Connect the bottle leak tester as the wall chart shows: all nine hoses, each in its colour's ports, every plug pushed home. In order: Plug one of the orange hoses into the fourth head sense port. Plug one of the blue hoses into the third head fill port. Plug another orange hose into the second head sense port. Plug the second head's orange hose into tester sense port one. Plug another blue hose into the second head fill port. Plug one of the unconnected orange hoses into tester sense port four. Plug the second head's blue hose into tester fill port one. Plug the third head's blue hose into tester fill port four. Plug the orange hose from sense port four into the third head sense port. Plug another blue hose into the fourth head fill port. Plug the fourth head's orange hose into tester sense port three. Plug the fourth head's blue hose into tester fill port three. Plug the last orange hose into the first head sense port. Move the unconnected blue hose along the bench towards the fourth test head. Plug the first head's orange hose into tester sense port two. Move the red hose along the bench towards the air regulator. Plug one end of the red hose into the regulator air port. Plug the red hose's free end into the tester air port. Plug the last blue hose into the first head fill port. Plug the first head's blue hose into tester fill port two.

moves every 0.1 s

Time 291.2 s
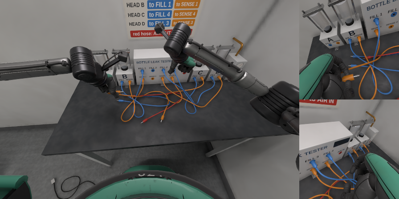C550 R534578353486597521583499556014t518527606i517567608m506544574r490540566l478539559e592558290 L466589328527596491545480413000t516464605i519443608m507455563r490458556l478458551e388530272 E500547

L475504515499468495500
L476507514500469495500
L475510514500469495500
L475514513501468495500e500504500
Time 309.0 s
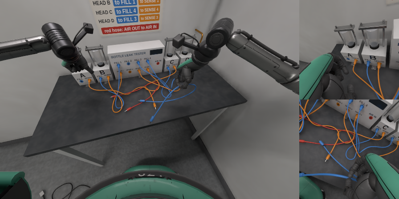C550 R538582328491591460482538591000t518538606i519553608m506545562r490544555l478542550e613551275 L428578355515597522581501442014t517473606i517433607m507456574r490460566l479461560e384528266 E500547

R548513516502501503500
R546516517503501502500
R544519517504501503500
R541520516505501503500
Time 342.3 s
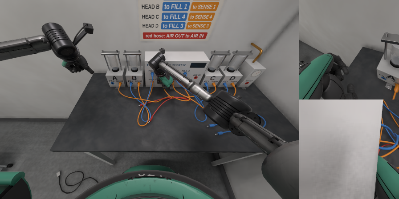C550 R522618375472590534593534488000t512536605i519557609m507545562r489543556l478542551e562570294 L428578356515597521582500442014t517473606i517433607m507456574r490460566l479461560e384528267 E500547

hold
R498499508
R498499505
R499500501
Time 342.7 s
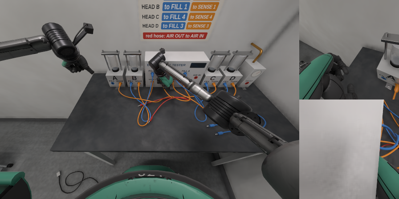C550 R522618375472590534593534488000t512536605i519557608m507545562r489543556l478542551e562570294 L428578356515597521582500442014t517473606i517433607m507456574r490460566l479461560e384528267 E500547

R499500499
R499500497
R499500497
hold
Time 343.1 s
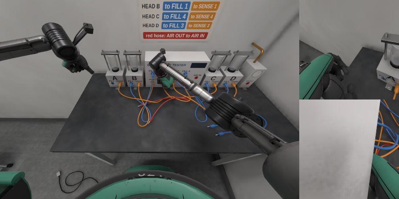C550 R523618374472590534593534488000t514536605i519557608m507545562r489543556l478542551e563571293 L428578355515597521582500442014t517473606i517433607m507456574r490460566l479461560e384528266 E500547

hold
R498500502
R497500505
R496500507
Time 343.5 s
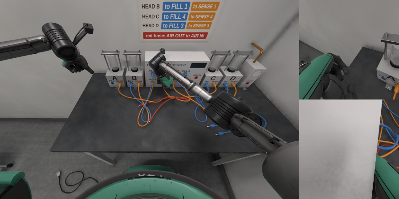C550 R522618374472590533593534488000t513536605i519557608m507545562r489543556l478542551e562570293 L428578355515597521582500442014t517473606i517433607m507456574r490460566l479461560e384528267 E500547

R496499509
R497498509
R498497508
R499498507
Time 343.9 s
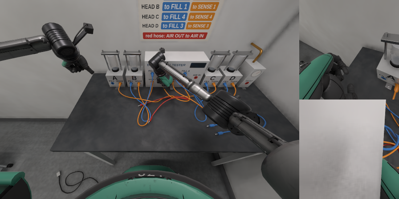C550 R522618376472590534593534488000t512536605i519557608m507545562r489543556l478542551e561570294 L428578355515597521582500442014t517473606i517433607m507456574r490460566l479461560e384528267 E500547

R499498505e501495503
R500499505
R500501505
R500502505
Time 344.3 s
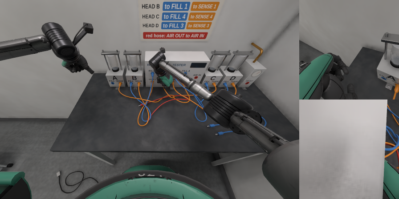C550 R523618376472590534593534488000t512536605i519557608m507545562r489543556l478542551e562569295 L428578355515597521582500442014t517473606i517433607m507456574r490460566l479461560e384528267 E500547

R499503505
R498503505
R497502505
R496501505
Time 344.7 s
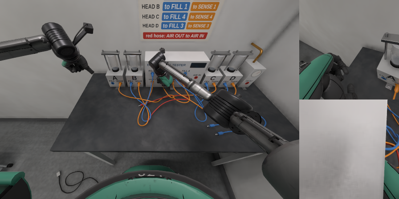C550 R522618376472590534593534488000t512536605i519557608m507545562r489543556l478542551e561569295 L428578356515597521582500442014t517473606i517433607m507456574r490460566l479461560e384528267 E500547

R496500505
R498500502
R499500498
R500500496
